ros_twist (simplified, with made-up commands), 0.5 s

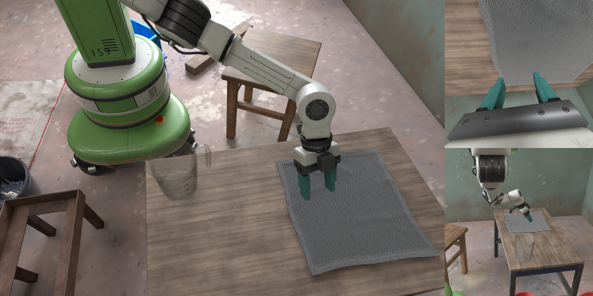R 662 564 89, 49 9 -87, -18 98 0, 59. Camera 934 279 723, -56 9 -82, 17 99 0

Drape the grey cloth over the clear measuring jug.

twist: {linear: {x: 0.000, y: -0.002, z: -0.065}, angular: {x: 0.00, y: 0.00, z: 0.00}}
gripper: {position: 0.059}
